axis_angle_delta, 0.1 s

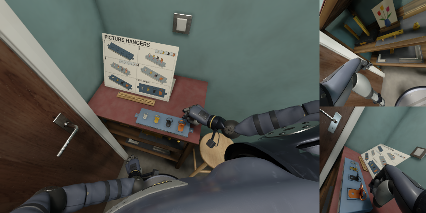R 372 -257 922, 43 29 -85, 78 35 52, 0, tips 21 44 81, 17 47 124, 6 44 74, -10 40 66, -22 38 60. L 291 45 641, 0 0 -100, -100 0 0, 96, tips 15 12 123, 21 -106 124, 4 -106 125, -13 -107 122, -28 -104 102. Base. Head -21 57. Camera 115 -26 1535, 50 -20 -84, -37 -93 0

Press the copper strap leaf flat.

right position: -0.1 -0.1 -0.8; rotation: 0.54 -0.51 0.67 3.3; thumb: -0.1 0.0 0.0; index: -0.1 0.1 0.1; middle: 0.0 0.0 0.0; ring: 0.0 0.0 0.0; little: 0.0 0.1 0.0
left position: 0.0 0.0 0.0
base: 0.0 0.0 0.0
head: 0.1 -0.1
